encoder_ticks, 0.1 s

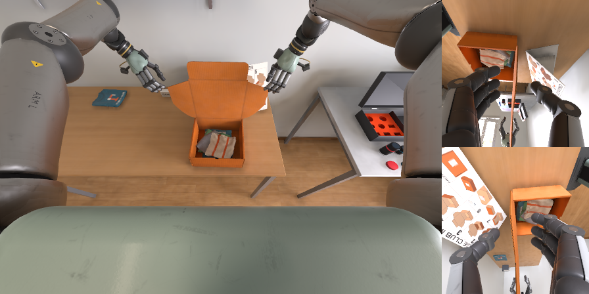R joints 106 25 -119 52 -70 43 -56, 693 -218 1191, 0 34 -94, -100 3 1, 51, tips 0 -35 145, 23 34 146, 0 34 147, -23 34 147. L joints 100 19 -136 27 -65 72 -72, 712 278 1181, -2 -50 -87, 100 -3 0, 50, tips 0 34 145, 23 -32 147, 0 -33 147, -23 -32 147. Torso joints 913. Base. Head 0 60. Camera 124 0 1622, 49 0 -87, 0 -100 0
3259,2328,694,2644,1254,2533,1414,51,0,-35,145,23,34,146,0,34,147,-23,34,147,3189,2263,497,2359,1306,2866,1231,50,0,34,145,23,-32,147,0,-33,147,-23,-32,147,913,0,0,2048,2049,2733

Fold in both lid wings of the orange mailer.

3253,2324,691,2636,1259,2535,1411,48,0,-33,145,23,33,146,0,32,147,-23,32,147,3180,2262,515,2358,1301,2849,1227,48,0,33,145,23,-31,147,0,-32,147,-23,-32,147,913,0,0,2048,2049,2733
